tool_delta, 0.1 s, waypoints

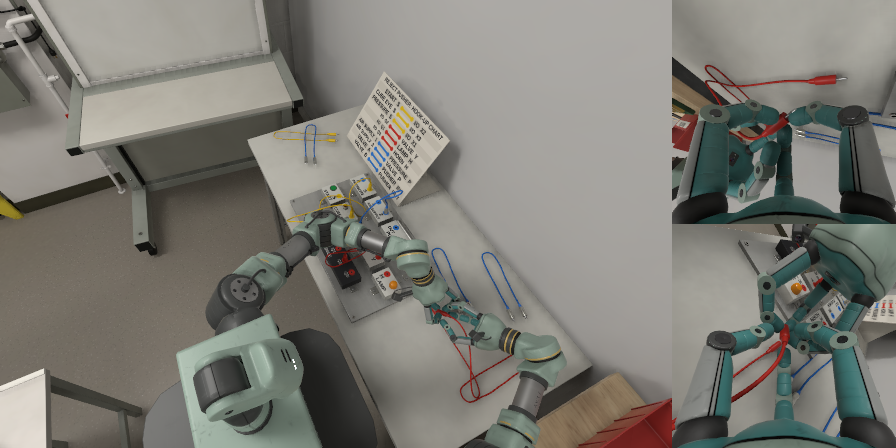R 310 953 359, -68 47 56, 54 -18 82, 28, tips 0 -22 147, 19 11 146, -19 11 146. L 298 972 376, 46 84 -30, -43 50 75, 12, tips 0 14 131, 14 -7 131, -11 -5 131. Base. Camera 1044, 0 82 57, 100 0 0

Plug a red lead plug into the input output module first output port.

R500500502500500499477t500512496i488492495m513492495 L500500500499501501488t500498499i491505494m503497499 B500499500
